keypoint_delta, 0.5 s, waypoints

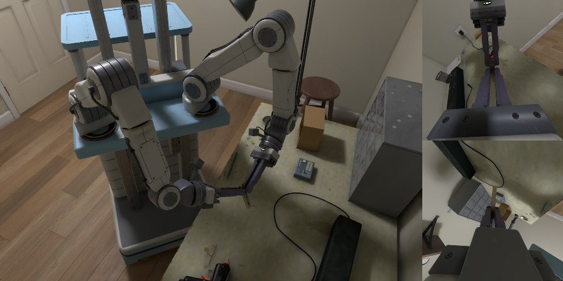R 93 705 514, 82 44 37, -56 50 66, 9. L 120 712 531, -50 44 -75, -56 49 67, 9. Camera 875, 1 69 72, 100 -2 0

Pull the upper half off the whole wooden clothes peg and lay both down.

R494499496496493515507484502 L499500500506496494496505506
